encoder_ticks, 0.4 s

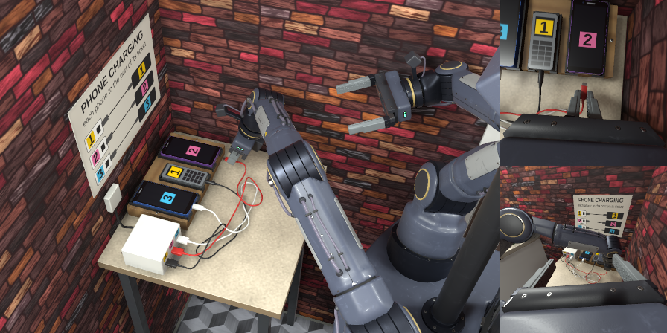R joints 59 -44 10 139 72 79 66, 308 -197 1181, 80 54 -25, 57 -82 7, 110. L joints -38 75 8 47 -46 64 71, 586 -178 905, 37 8 -93, 19 -98 0, 11. Torso joints 505. Camera 46 719 1997, 33 -60 -73, -88 -48 0
2718,1548,2157,3634,2869,2946,2803,110,1612,2906,2143,2587,1522,2778,2857,11,505

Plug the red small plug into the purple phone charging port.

2717,1548,2156,3635,2869,2946,2803,110,1616,2921,2143,2563,1524,2778,2847,0,505
